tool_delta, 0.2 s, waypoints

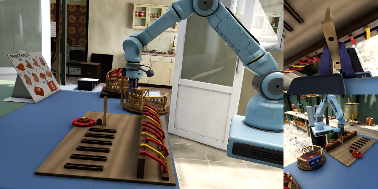R -30 214 1082, 0 100 0, 37 0 93, 14. Base. Camera 393, 2 21 98, 100 -7 0

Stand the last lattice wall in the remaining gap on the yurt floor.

R502563488500500506486 B500500500
